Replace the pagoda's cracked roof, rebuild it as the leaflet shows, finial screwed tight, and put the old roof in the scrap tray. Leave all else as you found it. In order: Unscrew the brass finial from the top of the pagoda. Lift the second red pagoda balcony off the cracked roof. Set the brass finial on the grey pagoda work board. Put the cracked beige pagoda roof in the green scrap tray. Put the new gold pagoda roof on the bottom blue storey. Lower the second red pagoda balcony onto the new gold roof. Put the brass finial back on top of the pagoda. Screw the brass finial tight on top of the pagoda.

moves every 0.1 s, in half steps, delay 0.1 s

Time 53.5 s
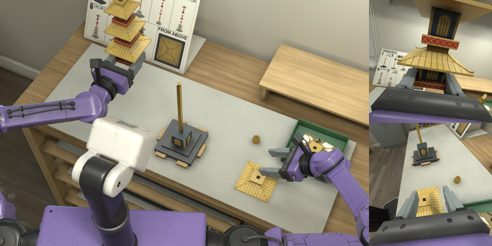C554 R550836453428557539547500588062e599766358 L460769506545500589589500455057e362748421

R469524481
R489520493
hold
hold
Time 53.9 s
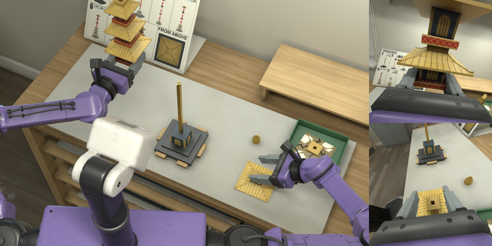C554 R547840451427557537545500589062e599767358 L460769506545500589589500455057e362748421

hold
hold
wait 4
R500508498
R500518498
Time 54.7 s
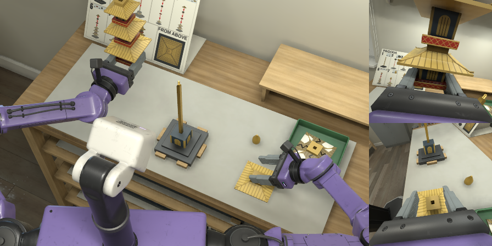C554 R547840451427557537545500589062e599767358 L460769506545500589589500455057e362748421

R502532498
R502542498
R502542498
R500534498
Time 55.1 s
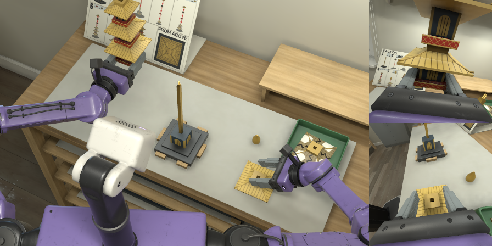C554 R547846451427557537545500589062e598768361 L460769506545500589589500455057e362748421

R500520498500500500500
hold
hold
hold
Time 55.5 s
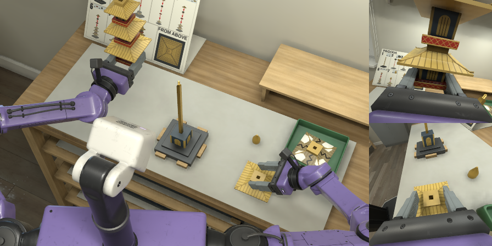C554 R547849451427557537545500589062e598768363 L460769506545500589589500455057e362748421

R500500500500500500460
R500500500500500500460
R500500500500500500460
R500498498500500500462
hold
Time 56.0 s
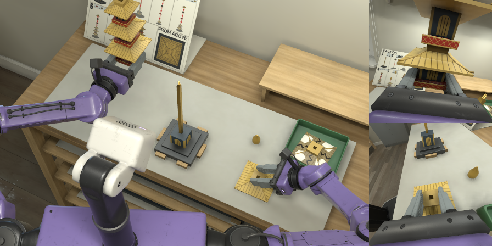C554 R547849451427557537545500589038e598768363 L460769506545500589589500455057e362748421

hold
hold
hold
R500500500
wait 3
R500484500
R498464500
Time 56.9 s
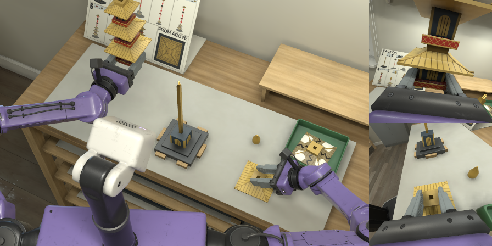C554 R547848451427557537545500589038e598768362 L460769506545500589589500455057e362748421

R496428502
R490398503
R479376510
R466368519
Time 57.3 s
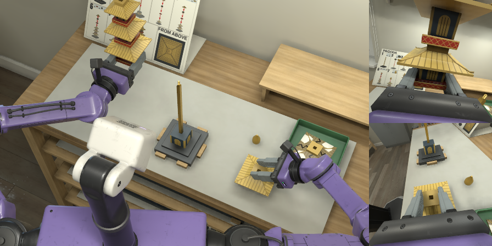C554 R546834451427557537545500589038e599766356 L460769506545500589589500455057e362748421

R454368526
R443370531
R439372535
R437374535
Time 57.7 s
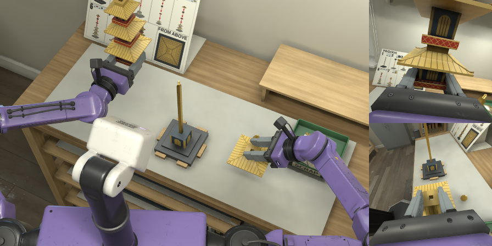C554 R537812456427557537545500589038e599764356 L460769506545500589589500455057e362748421

R439372535
R437372535
R437372535e495488558
R437374535e490486565
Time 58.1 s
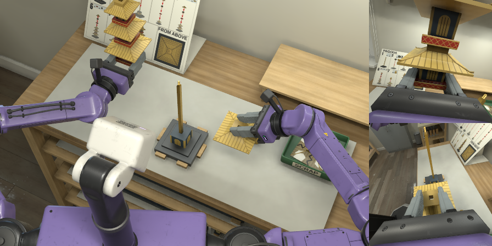C554 R527791463427557537545500589038e598762364 L460769506545500589589500455057e362748421

R439374535e486482571
R437376537e481480577
R428394542e475476582
R416418547
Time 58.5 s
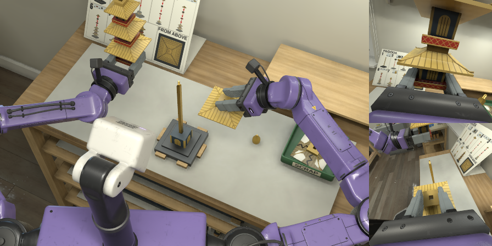C554 R517771469427557537545500589038e596759377 L460769506545500589589500455057e362748421

R405450552
R401478556
R401498558
R405508554
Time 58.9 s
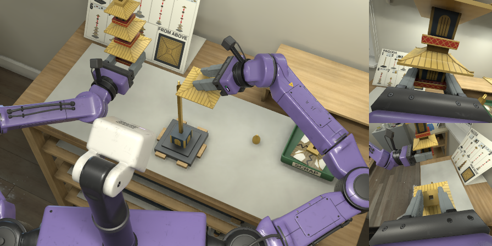C554 R501765479427557536545501589038e588755392 L460769506545500589589500455057e362748421

R420510545
R441508533
R466506519
hold
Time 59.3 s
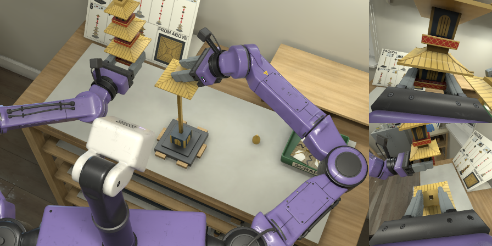C554 R489766485427557537545500589038e582754402 L459769506545500589589500455057e362748421

hold
hold
hold
hold
hold
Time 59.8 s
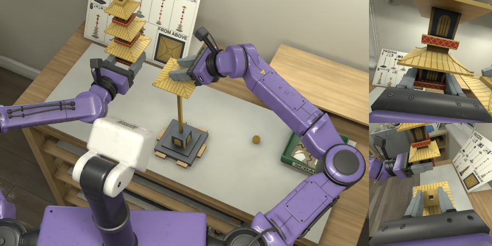C554 R489767486427557537545500589038e581754402 L460769506545500589589500455057e362748421

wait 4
R498504498
R498508498
R498512498
R500514498
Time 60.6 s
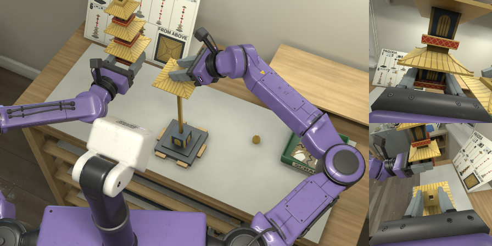C554 R489768486427557537545500589038e582754402 L460769506545500589589500455057e362748421

R500514498
R500514498
R500514500
R500514500
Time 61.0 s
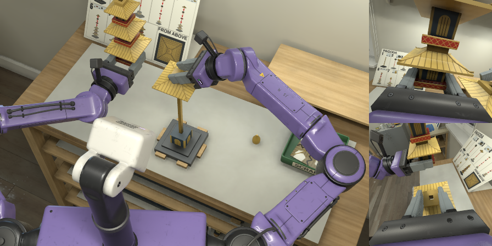C554 R489770485427557537545500589038e582755402 L460769506545500589589500455057e362748421

R500514500
R500514498
R500514498
R500514498
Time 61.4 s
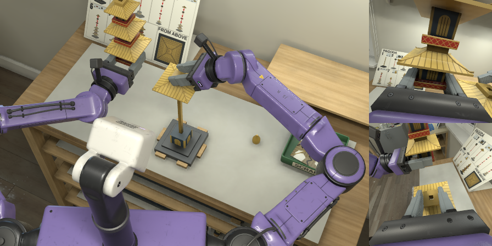C554 R489773486427557537545500589038e582756402 L460769506545500589589500455057e362748421

R500510498
hold
hold
hold
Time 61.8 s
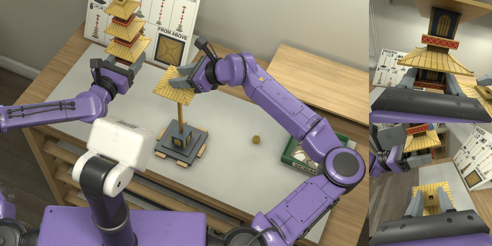C554 R489774485427557537545500589038e582757402 L460769506545500589589500455057e362748421

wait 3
R500498498
hold
hold
R500512498
R500528498
R500558498
R500582500
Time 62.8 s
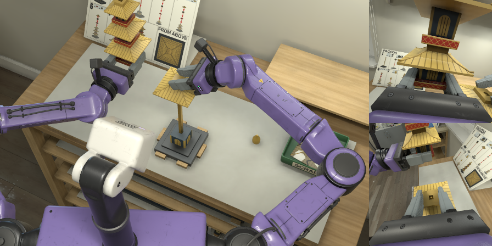C554 R489778485427557537545500589038e583758401 L460769506545500589589500455057e362748421

R500602500
R500608500
R500610498
R500610498
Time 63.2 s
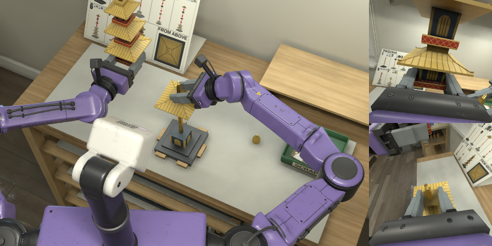C554 R489795486427557537545500589038e583764401 L460769506545500589589500455057e362748421

R500612498
R500612498
R500610498
R500608498
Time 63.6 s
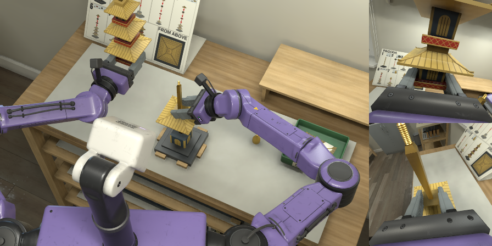C554 R489814485427557537545500589038e582771401 L460769506545500589589500455057e362748421

R500594498
R500578500
R500556500
R500540500
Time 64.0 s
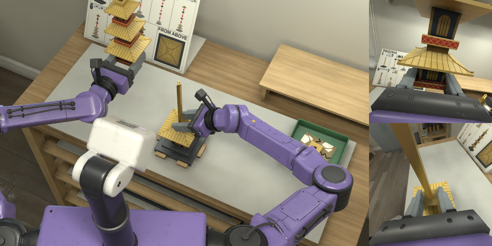C554 R489829486427557537545500589038e581778402 L460769506545500589589500455057e362748421

R500522498
R500508498500502500524
R500502498
hold
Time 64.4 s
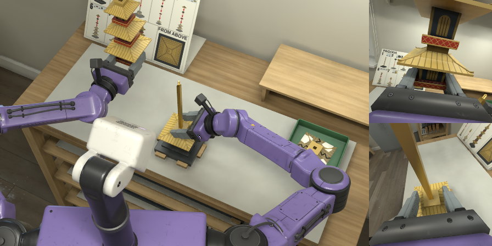C554 R489831485427557537546500589062e580779402 L460769506545500589589500455057e362748421

R500500500500500500500
hold
hold
hold
R508492495500498496500
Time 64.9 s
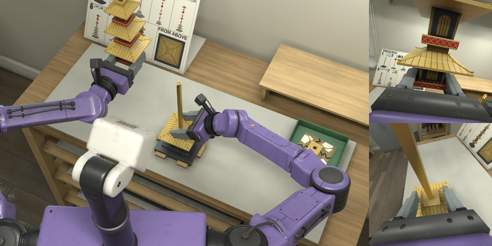C554 R489832486427557537546500589062e580779402 L460769506545500589589500455057e362748421

R521484488499498492500
R546470478499496484500
R567458468498492478500
R587458469497488470500 L506498497
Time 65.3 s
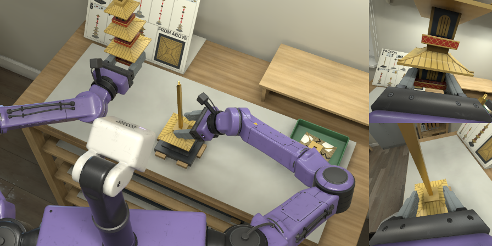C554 R494828483430562536544497590062e584774399 L460769506545500589589500455057e362748421

R597468474495484463500 L513498491
R599490488493482459500 L527500486
R598508500492480457500 L540500481
R595520510490480457500 L554500475
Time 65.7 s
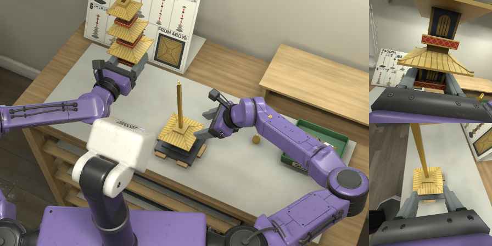C554 R510825479442577528534492594062e587767395 L463769504545500589589500455057e364747422

R593524514490480457500 L565500467
R593526514490480457500 L573500462
R593526514490480457500 L576500460
R595526516490480457500 L578502460
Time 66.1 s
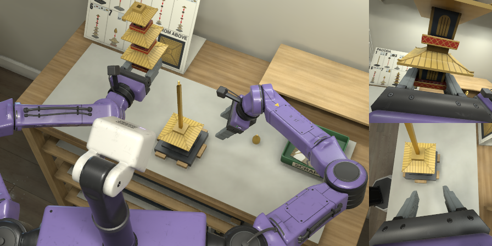C554 R526829482460590517521491597062e585763398 L474769498545500589589500455057e372745426

R595526518489480459500 L575502462
R593528518489480459500 L573502464
R589532516489480459500 L569500466
R577542513489480459500 L559500471
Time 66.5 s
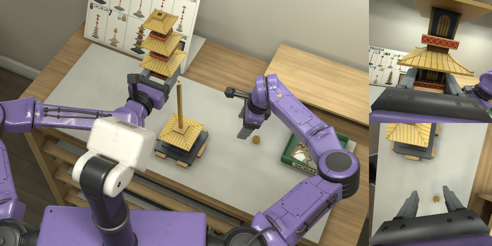C554 R541834484480598508508494599062e581760403 L487770492545500589589500455057e383744430

R563554509489480461500 L548502476
R542554506491484469500 L529508484
R522546502494488479500 L515512491
R508530501497494488500
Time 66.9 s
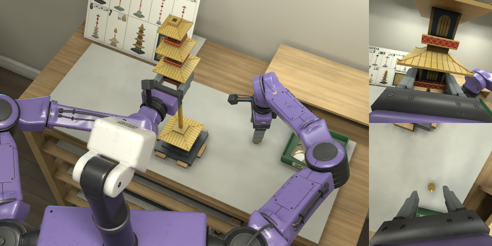C554 R550842485497600501498499600062e576761409 L493771489545500589589500455057e389744432

hold
hold
L500498498
hold
hold
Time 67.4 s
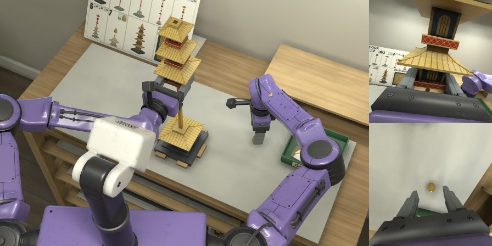C554 R550844485500600500497500600062e575761410 L493772489545500589589500455057e389744432

hold
hold
R500498498 L500498498
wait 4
L500502500
L500508500
L500512500
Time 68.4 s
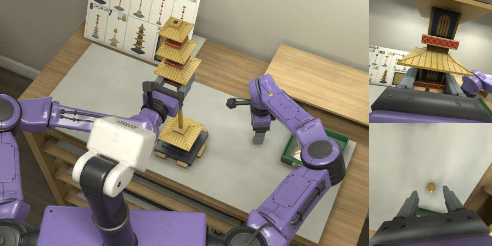C554 R550844485500600500497500600062e575761410 L493772489545500589589500455057e389744432

L500514500
L500514500
L500514498
L500514498
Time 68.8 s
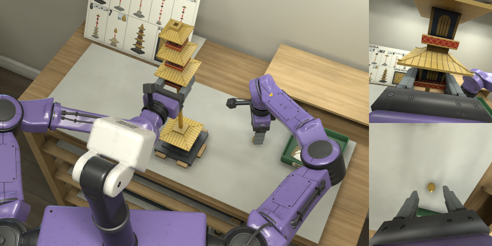C554 R550844485500600500497500600062e575761410 L493775489545500589589500455057e390746432

L500512498
L500512500
L500512500
L500514498
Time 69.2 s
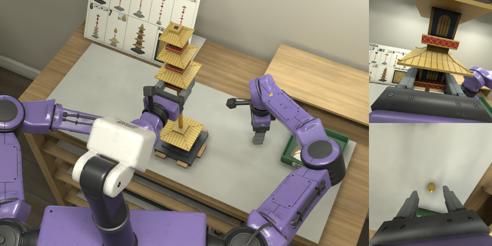C554 R550844485500600500497500600062e575761410 L493777489545500589589500455057e390747433

L498514498
L498514498
L498514500
L500510500
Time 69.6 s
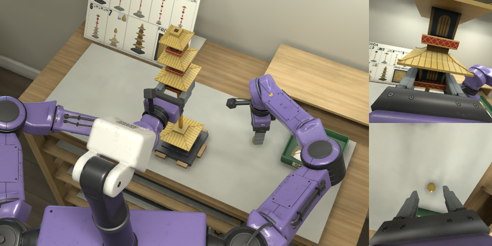C554 R550844485500600500497500600062e575761410 L493779489545500589589500455057e391748433

hold
hold
hold
R500510500e500512502 L500506498
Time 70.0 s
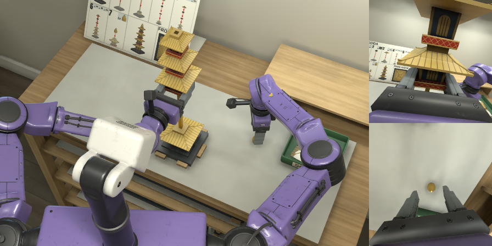C554 R550844485500600500497500600062e575761410 L493781489545500589589500455057e391749433

R502524502 L500518498e508504503
R504540502 L500540498
R504548504 L500558500
R502548502 L500574500
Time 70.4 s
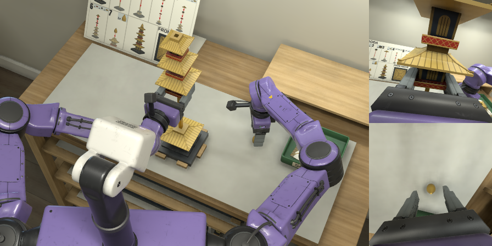C554 R551849486500600500497500600062e574764411 L493786489545500589589500455057e392751434

R500542500 L500580500
R498526498500500500500 L498584498
R500512498500500500460 L500584498
R500504500500500500460 L500586500
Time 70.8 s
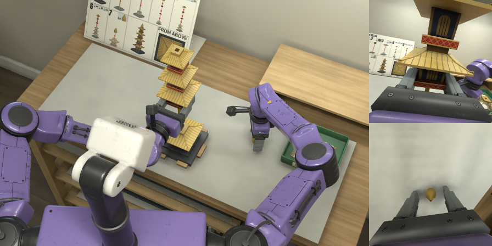C554 R551855486500600500497500600044e573767412 L493800489545500589589500455057e395758435

R500500500500500500460 L500584498
R500500500500500500490 L500584500
R500500500500500500490 L500584500
R500500500500500500490 L500584500
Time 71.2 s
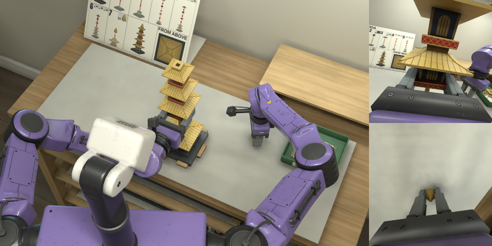C554 R551855486500600500497500600025e572767412 L493814489545500589589500455057e399767435

L500580500
L500568498
L498554500
L500540498
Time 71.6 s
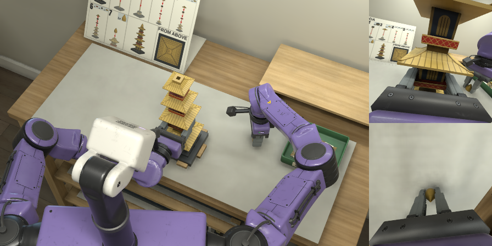C554 R551855486500600500497500600025e572767412 L493826489545500589589500455057e402775435

L500528500
L500516498
hold
hold
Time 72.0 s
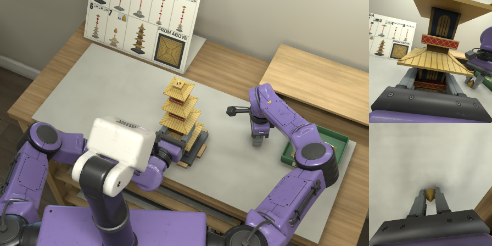C554 R551855486500600500497500600025e572767412 L493830489545500589589500455057e403777434

L500500500
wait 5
R500502500
hold
hold
R498484500500498500500 L500500500500500500523
R496462500500496500500 L498500498
R494422501500488500500 L495500490
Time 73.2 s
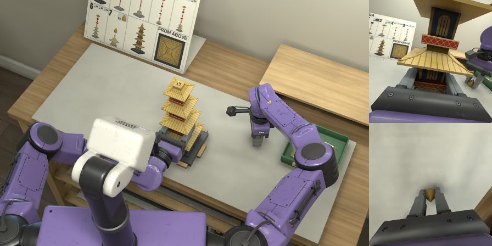C554 R551854486500600500496500600025e573766411 L493830489545500589589500455079e404777434

R492390499500478500500 L488500477
R488364499500468500500 L478498456
R486354499500464500500 L467498435
R488352499498462500500 L461498420
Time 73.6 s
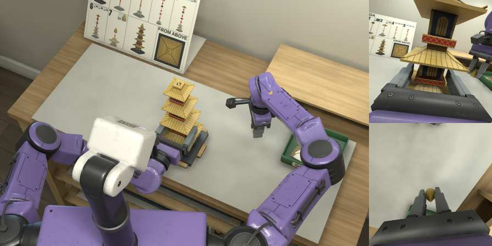C554 R549836486500600501484499599025e575756409 L491830485545500589589500455080e401776434

R488352499498462500500 L457498412
R488352499498462500500 L454494408
R484350499498462500500 L454486408
R476352498500460500500e480440498 L455478410
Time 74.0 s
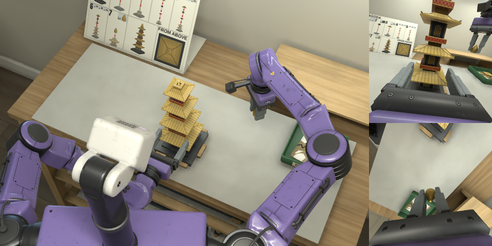C554 R547812486500600500463500593025e575745407 L484830470546500589589500454080e395775434

R462356499500458500500e474444500 L461474418
R440368497500456500500 L469478435
R418382497500456500500 L478484456
R394406495498456500500 L488490477
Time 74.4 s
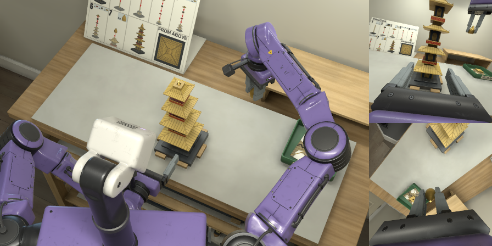C554 R541789486500600501442499581025e570736408 L477826457545500589589500455080e391774434

R376426495498458500500
R364444494500460500500
R360456494500462500500
R358464494500462502500
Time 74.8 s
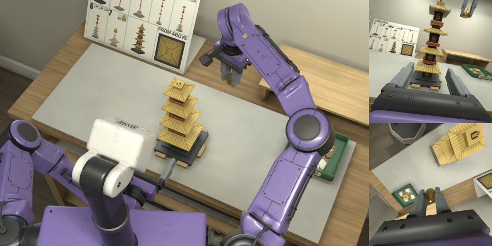C554 R521777485500600500424500565025e558730412 L476825455545500589589500455080e391774434

R360468492500462502500
R372476493500466502500
R394486495502472500500
R430506496502482500500
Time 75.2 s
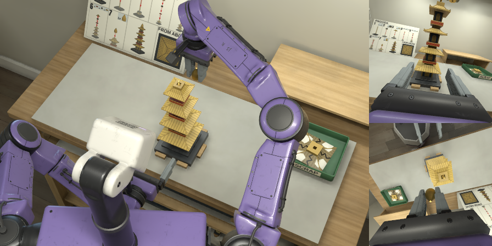C554 R498772485500600499412500547025e544727417 L476825455545500589589500455080e391774434

R464522499
R488524499
hold
L500500500
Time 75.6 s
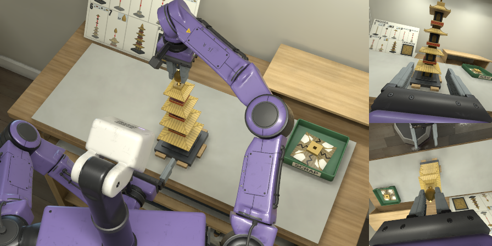C554 R491774485500600500409500542025e542729418 L476825455545500589589500455080e391774434

hold
hold
hold
hold
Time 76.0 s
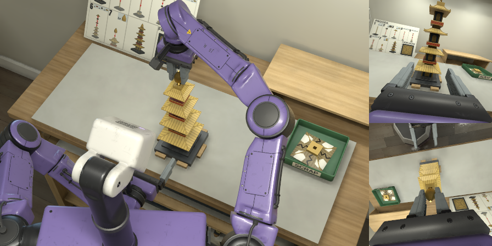C554 R491775485500600500409500542025e542729418 L476825455545500589589500455080e391774434

hold
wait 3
R500502498
R500504498
R500508498
